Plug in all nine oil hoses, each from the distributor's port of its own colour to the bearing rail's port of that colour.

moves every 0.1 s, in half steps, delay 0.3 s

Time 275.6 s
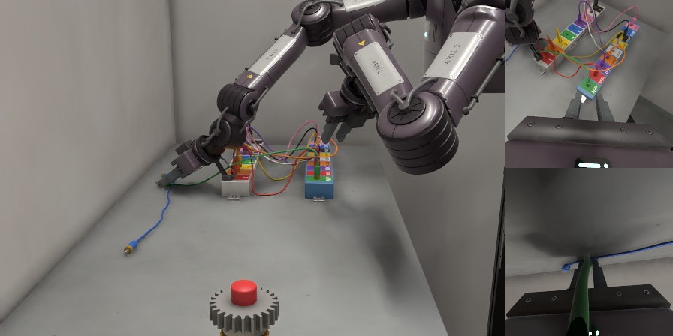C516 R446606589427561529463500407013e538514612 L542573556475579556591500541026e558545448

R549416490490518476500
R559414485483524469500
R567418481478530462500
R573430480475532458500e494456481
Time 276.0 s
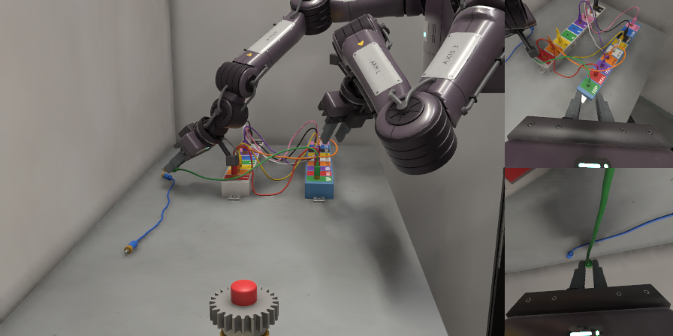C516 R452593587436571531456500410013e538505618 L542573557475579556591500541026e558545448

R578442479473534459500e497446481
R587456478469534461500e501448496
R594472478466534461500e506454512
R597486490464534465500e514464539
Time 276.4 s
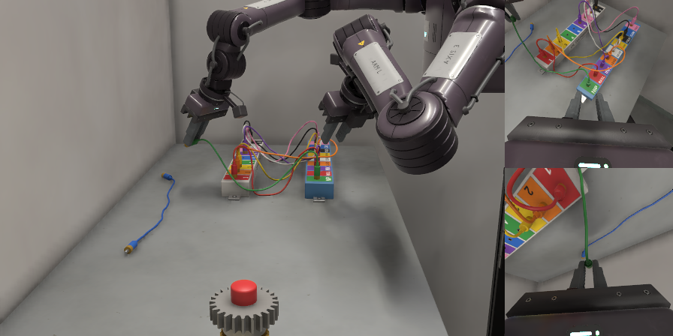C516 R467578583466590527437499422013e537495617 L542573556475579556591500541026e558545448

R594494505461532468500e525472566
R590498529459532469500e537478587
R580500549456534472500e553482603
R567500564454534475500e565498609
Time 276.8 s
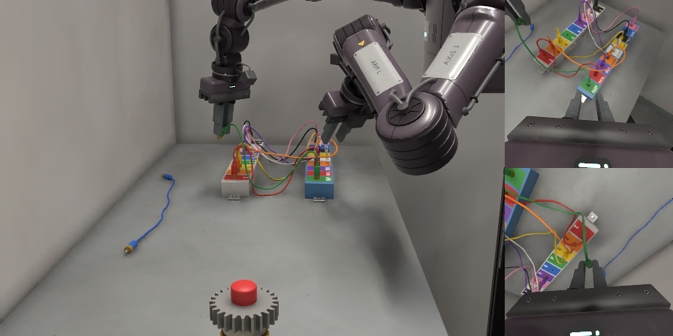C516 R487574580495600506420499440013e541487626 L542573556475579556591500541026e558545448

R550498572454532478500e570520603
R518498571455532481500e558536577
R489502565455530483500e537540545
R468514553462526488500e512542518
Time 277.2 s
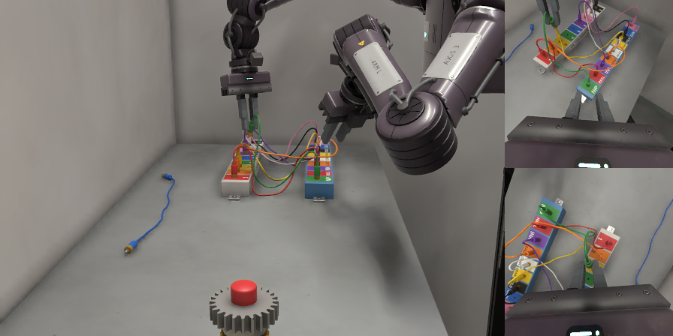C516 R501574593511596472408499462013e555486650 L542573557475579556591500541026e558545448

R460526540469522493500
R470542523480514498500
R483552510490508500500
R496552502496504499500
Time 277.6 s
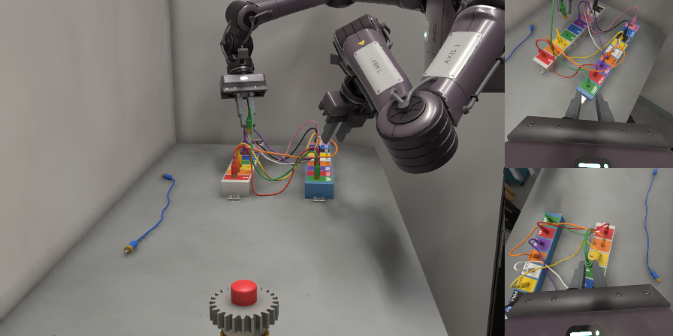C516 R495577605511582443402501481013e560495656 L542573557475579556591500541026e558545448

R502544501
R503530500
R502518497
hold
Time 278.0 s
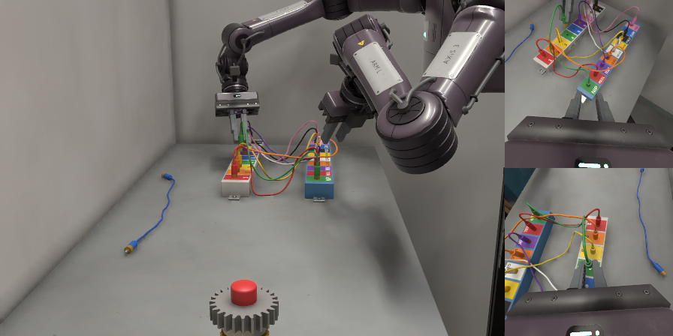C516 R492587607510578439401500485013e558501654 L542573557475579556591500541026e558545448

hold
hold
hold
hold
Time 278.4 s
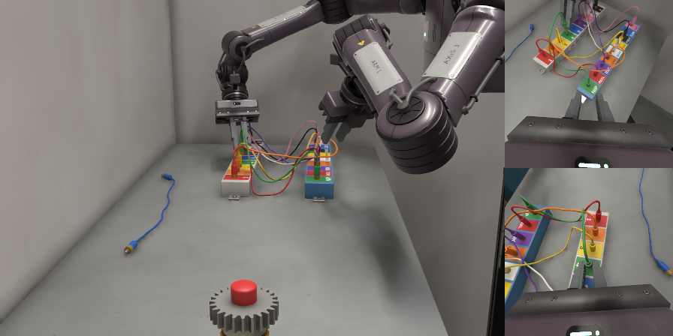C516 R492591607509579439401500485013e557503653 L542573557475579556591500541026e558545448

hold
R502498497
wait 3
R503504500
R501510498
R502512497
R502510497
R503510500
R502512501
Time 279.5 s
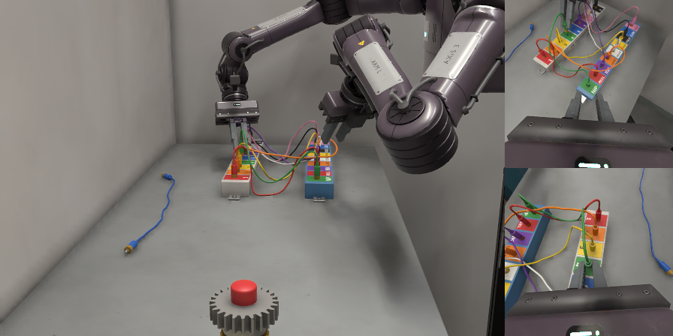C516 R492592607510579439401500485013e556504653 L542573557475579556591500541026e558545448

hold
R501506498
R501504498
hold
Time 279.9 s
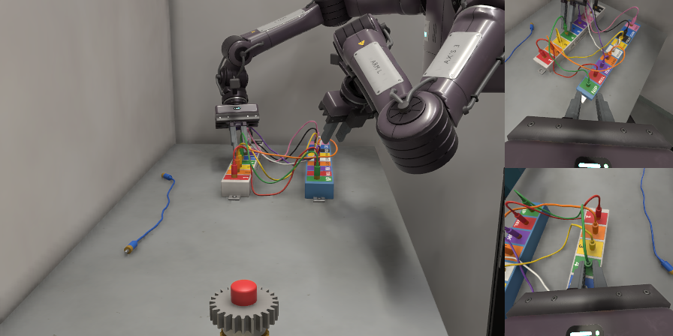C516 R492595607510578439401500485013e556505652 L543573557475579556591500541026e558545448

R501504498502500501500
R503510500
R503516502503500502500
R503518502
R503514502
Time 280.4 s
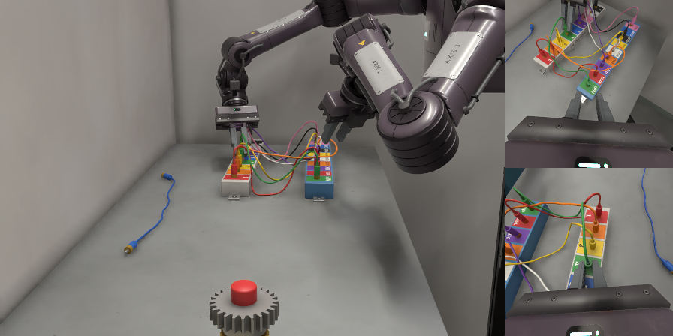C516 R492595607510578439401500485013e556505652 L542573557475579556591500541026e558545448

hold
R502514501
hold
hold
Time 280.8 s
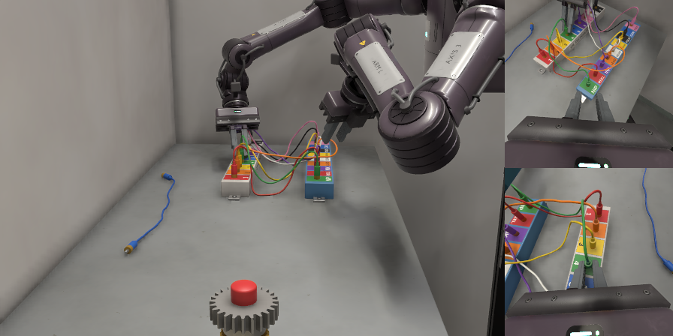C516 R492596607509579439401499484013e556506652 L543573557475579556591500541026e558545448

R503504500
R503496500503502500500
R503494500
R504494498500500500500
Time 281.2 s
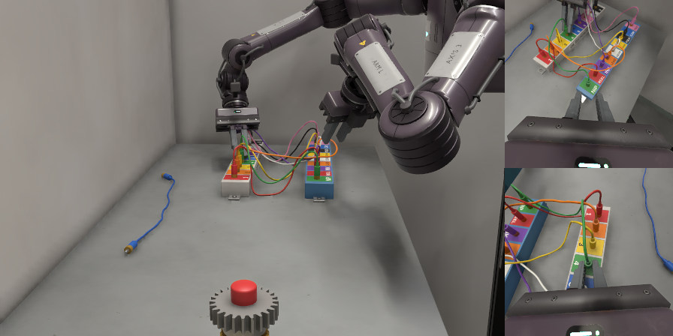C516 R492596607509578439401499484013e555506651 L543573557475579556591500541026e558545448

hold
hold
R504496498500500500514
R504498498
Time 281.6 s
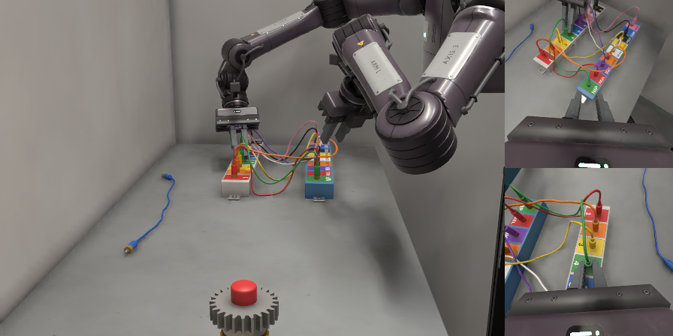C516 R492596607509579439401500485013e556506652 L542573557475579556591500541026e558545448

hold
hold
hold
R501500498
hold
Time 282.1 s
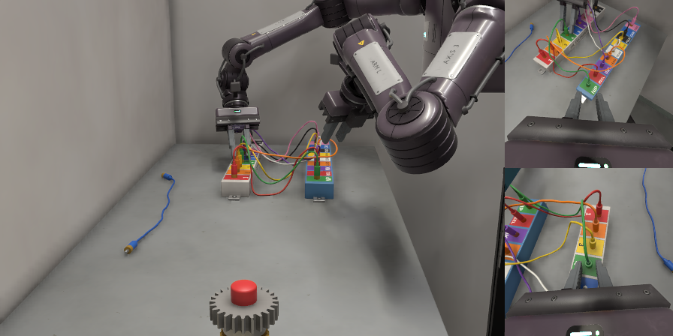C516 R493596607509579439401500485027e556506652 L542573557475579556591500541026e558545448

hold
hold
R501478513
R499456526
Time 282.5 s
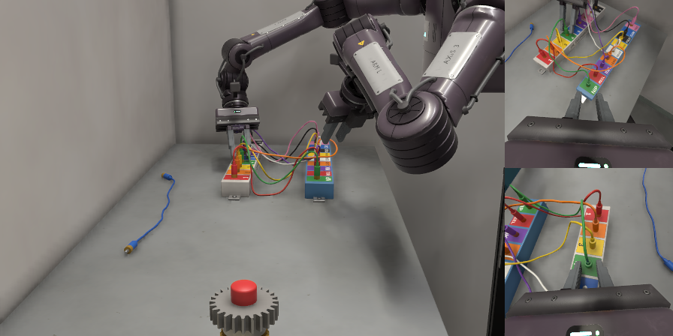C516 R492596607509579439401500485027e556506652 L542573557475579556591500541026e558545448

R496438537
R496428541
R497428539
R497438532
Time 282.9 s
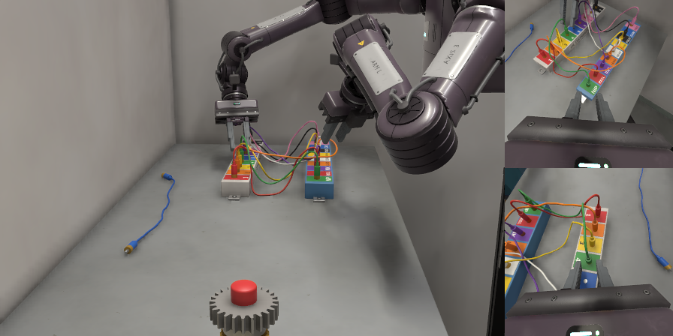C516 R492590611509579439401500485027e557503653 L542573557475579556591500541026e558545448

R500454522
R501470513
R502486504
R503494500
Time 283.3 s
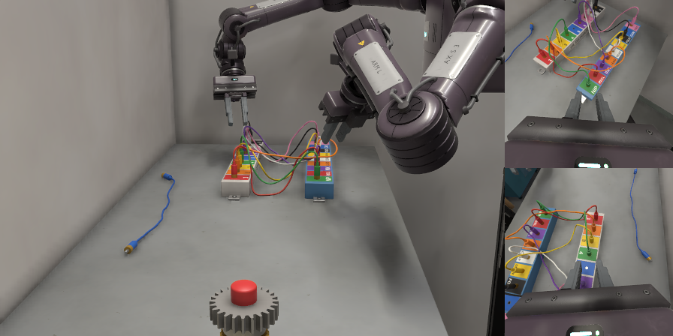C516 R490576619509579439401500485027e558495654 L542573557475579556591500541026e558545448

hold
hold
hold
hold
hold
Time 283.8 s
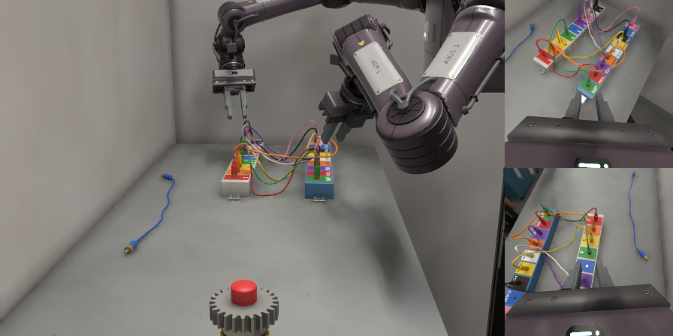C516 R490573621509579439401500485027e558493654 L542573557475579556591500541026e558545448

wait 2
B500504500
B500516500
R503498495500500500500 B500530500
B500537500
B500532500
R503498495 B500517500
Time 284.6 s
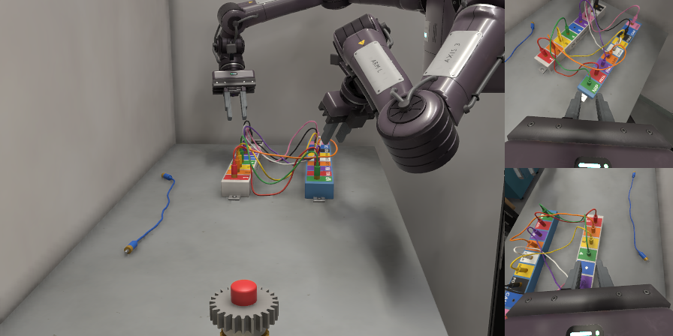C516 R490574616509578439401500485027e557493648 L542573552475579556591500541026e558545441

hold
hold
hold
hold
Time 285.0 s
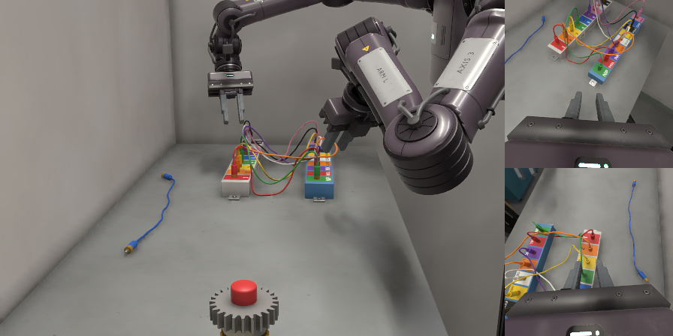C516 R489573602510580440401500485027e556493638 L541573538475578557591499541026e557545433

hold
hold
hold
hold
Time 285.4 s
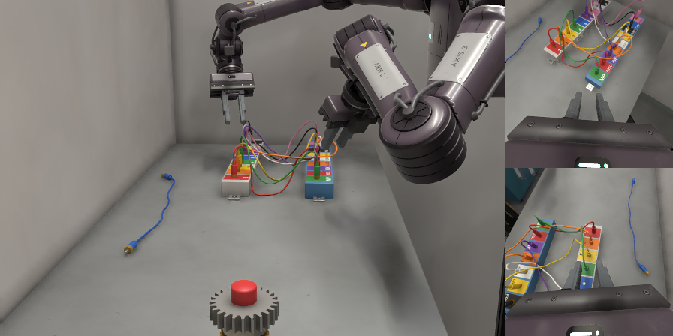C516 R489573607509579439401500485027e556493640 L541573543475579556591500541026e557545434

hold
R488502496509498509500
R469504488520496517500
R455504483528496522500
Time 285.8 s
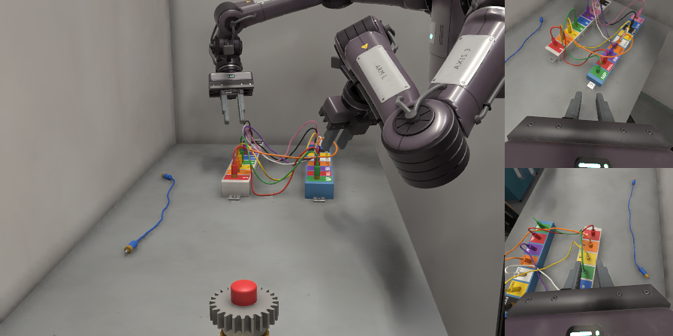C516 R489573606509579439401500485027e556493639 L541573542475579556591500541026e557545434

R447504482533494526500
R441504483539492528500
R438502484541492529500
R438502484542492527500
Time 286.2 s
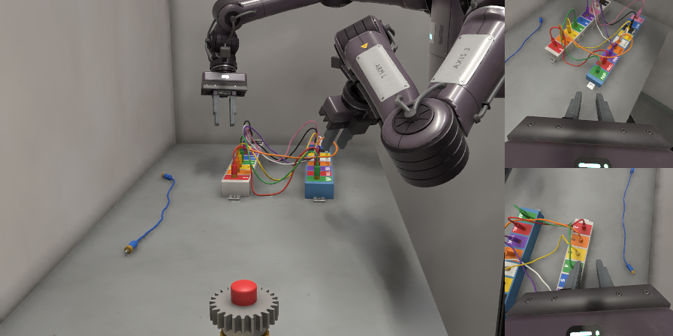C516 R481575604500588453402490481027e556492638 L541573542475579556591500541026e557545434

R443504484543490525500
R450512487543490523500
R461520490544490521500
R471530492545490519500
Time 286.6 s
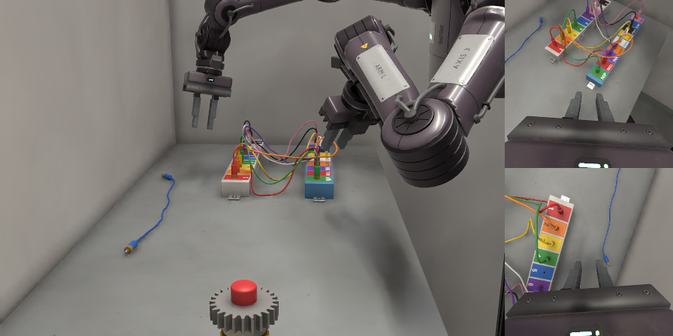C516 R467576600484597481407478470027e551489632 L541573542475579556591500541026e557545434

R477538494545492519500
R481544496546492518500
R482544495547492516500e466540427
R482544495548492514500e467552418
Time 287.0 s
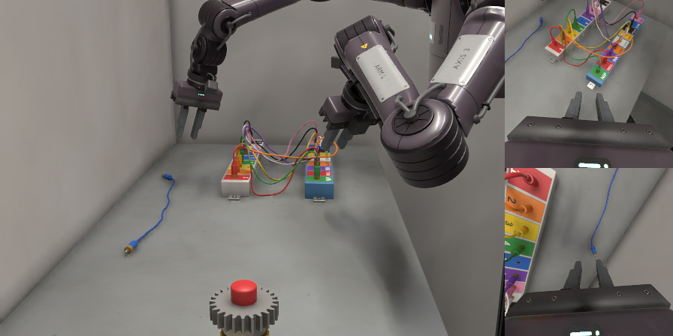C516 R458583598467593515414478453027e542489619 L541573542475579556591500541026e557545434

R483544496548494512500e475566414
R485540497545496509500e484576411
R486534495540496509500e494580415
R491526499533496506500e502572431
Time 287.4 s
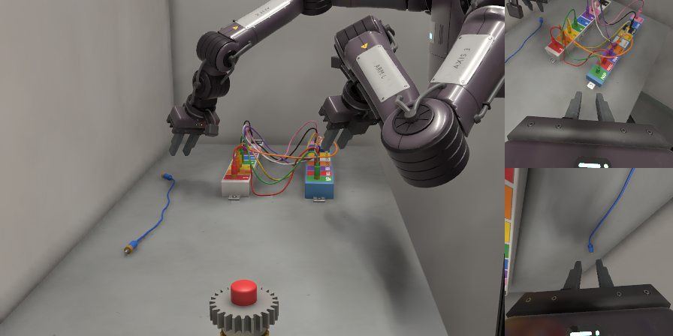C516 R453593597456578544419488442027e536499602 L541573542475579556591500541026e557545434

R497520500522498503500e507560449
R500508503512500504500e506536470
hold
R503498502
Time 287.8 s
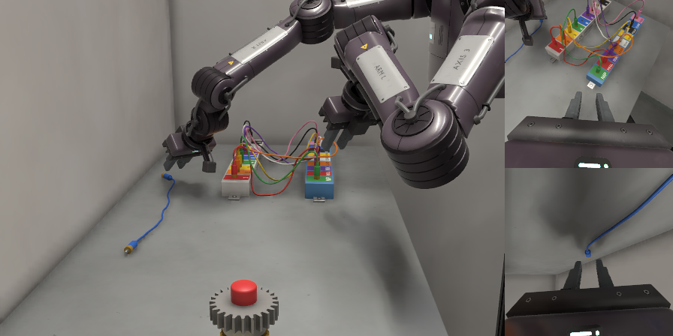C516 R450599596452563561421499439027e536513589 L541573542475579556591500541026e557545434

R503500502500500500500
hold
hold
R492504514
R483512527500498500500
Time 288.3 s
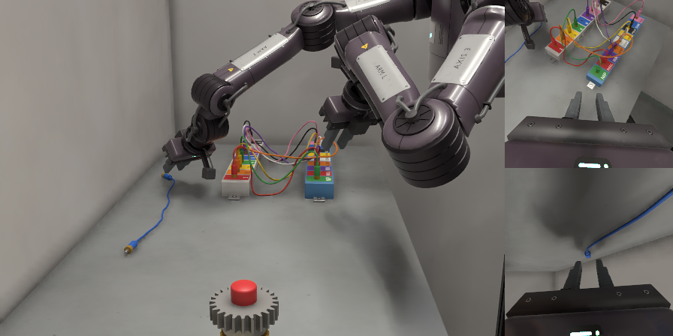C516 R450600596451561562421500439027e536515587 L541573542475579556591500541026e557545434

R482518529
R484520526500498500500
R492518519
R498514510500498500500e507522500
